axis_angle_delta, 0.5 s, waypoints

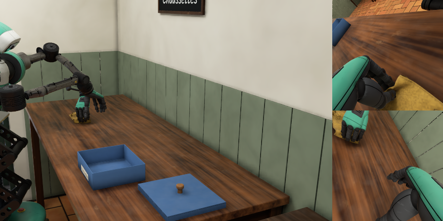R 557 -116 137, 0 0 -100, 47 88 0, 96, tips 16 -12 123, 21 103 125, 4 106 126, -13 107 121, -28 101 104. L 461 149 20, 1 1 -100, 14 99 1, 3, tips 15 -31 124, 22 -49 125, 4 -50 125, -13 -48 122, -28 -49 110. Base. Camera 753 -1989 661, 9 96 -27, 100 -9 1

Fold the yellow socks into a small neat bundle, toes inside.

right position: 0.0 0.0 0.0; thumb: 0.0 0.0 0.0; index: 0.0 0.3 -0.1; middle: 0.0 0.0 0.0; ring: 0.0 0.0 0.0; little: -0.1 0.3 -0.2
left position: -0.9 2.3 4.4; rotation: -0.02 0.03 1.00 4.5; gripper: 0.0; thumb: 0.1 -1.4 -0.4; index: -0.1 0.6 -0.2; middle: 0.1 0.3 -0.2; ring: 0.0 0.0 0.0; little: 0.0 -0.1 0.0
base: 0.0 0.0 0.0
